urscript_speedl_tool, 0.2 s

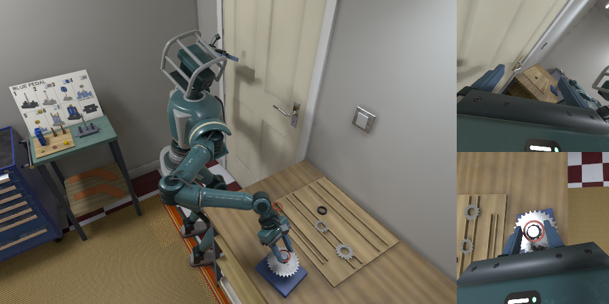R 185 927 529, 40 82 -41, -72 0 -70, 44. L 5 654 1525, 79 7 -61, -53 -42 -74, 110. Base. Camera 1063, -1 66 75, 100 1 0

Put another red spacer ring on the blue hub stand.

speedl(in_tool([-0.006, -0.002, 0.008, -0.02, 0.02, -0.01]), a=5) # right
rq_move(160) # right
speedl(in_tool([0.000, 0.000, 0.000, 0.00, 0.00, 0.00]), a=5) # left
rq_move(0) # left
set_base([0.000, 0.000, 0.00])
